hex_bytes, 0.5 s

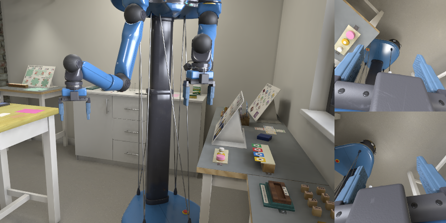R -380 281 1063, 0 100 0, -94 0 -33, 94. L 129 185 1005, 0 100 0, -94 0 -33, 94. Base. Camera 1318, 1 22 98, 100 -4 0

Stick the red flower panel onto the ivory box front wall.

800800800800800800000800800800800800800000BAF7B386D
